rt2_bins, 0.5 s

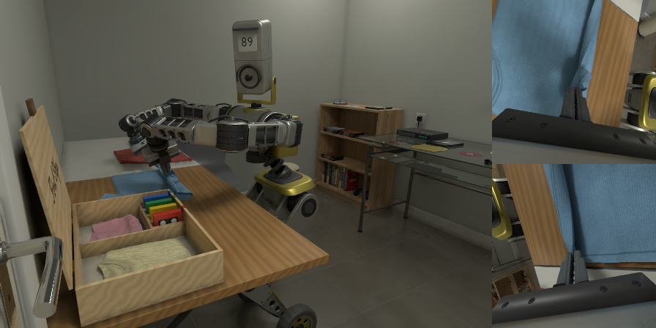R 376 -277 43, -46 26 -85, 87 -5 -48, 4. L 415 -6 82, -28 -40 -87, -96 4 29, 2. Base. Camera 738 1091 423, -49 -83 -27, -86 51 1

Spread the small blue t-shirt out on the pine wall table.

0 133 128 124 128 148 128 246 146 128 109 128 144 128 247 128 128 128
